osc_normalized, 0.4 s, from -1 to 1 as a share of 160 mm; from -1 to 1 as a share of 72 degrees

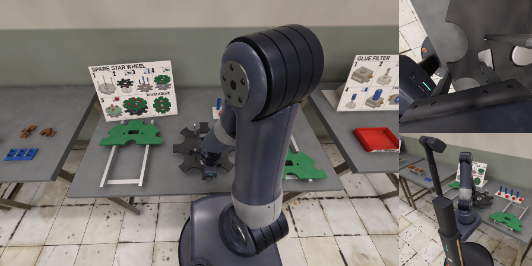R 281 96 66, 0 0 -100, 100 -3 0, 69. Base. Head -3 54. Camera 13 150 734, 58 -3 -81, -5 -100 0

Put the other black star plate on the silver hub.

[-0.001, 0.000, -0.003, 0.000, 0.000, 0.000, -0.51, 0.000, 0.000, 0.000, 0.000, 0.000]
